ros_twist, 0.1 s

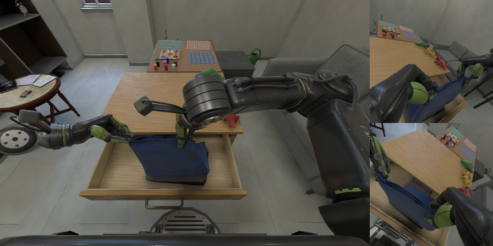R 322 13 984, -23 11 -97, 97 9 -22, 0, tips 18 34 126, 22 51 126, 7 48 125, -12 46 122, -28 88 110. L 327 170 994, -19 -83 -52, -98 22 0, 0, tips 13 -38 125, 22 -51 126, 1 -51 127, -12 -47 122, -28 -49 109. Base. Head 0 50. Camera 98 2 1337, 64 0 -77, 0 -100 0

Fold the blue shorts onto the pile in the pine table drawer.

right_twist: {linear: {x: -0.006, y: 0.006, z: -0.011}, angular: {x: -0.04, y: 0.06, z: 0.03}}
right_gripper: {position: 0.000}
right_thumb: {thumb_x: 0.000, thumb_y: 0.000, thumb_z: 0.000}
right_index: {index_x: 0.000, index_y: 0.000, index_z: 0.000}
right_middle: {middle_x: 0.000, middle_y: 0.000, middle_z: 0.000}
right_ring: {ring_x: 0.000, ring_y: 0.000, ring_z: 0.000}
right_little: {little_x: 0.000, little_y: 0.000, little_z: 0.000}
left_twist: {linear: {x: -0.019, y: 0.006, z: -0.025}, angular: {x: -0.01, y: 0.00, z: 0.07}}
left_gripper: {position: 0.000}
left_thumb: {thumb_x: 0.000, thumb_y: 0.000, thumb_z: 0.000}
left_index: {index_x: 0.000, index_y: 0.000, index_z: 0.000}
left_middle: {middle_x: 0.000, middle_y: 0.000, middle_z: 0.000}
left_ring: {ring_x: 0.000, ring_y: 0.000, ring_z: 0.000}
left_little: {little_x: 0.000, little_y: 0.000, little_z: 0.000}
cmd_vel: {linear: {x: 0.000, y: 0.000}, angular: {z: 0.00}}
head: {pan: 0.00, tilt: 0.00}
